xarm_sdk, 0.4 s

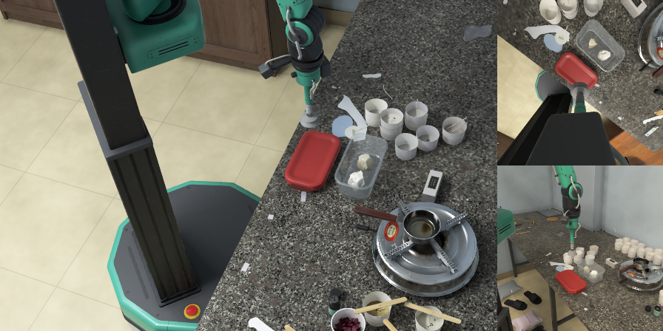R 294 -256 170, -1 0 -100, 0 -100 0, 40. Camera -147 -1325 1402, 17 63 -76, 92 -37 -10
arm.set_servo_cartesian([294.1, -256.2, 170.1, -179.8, 0.4, 0.1])
arm.set_gripper_position(850)

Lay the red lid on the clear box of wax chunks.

arm.set_servo_cartesian([300.6, -245.0, 87.4, -180.2, -0.2, 0.0])
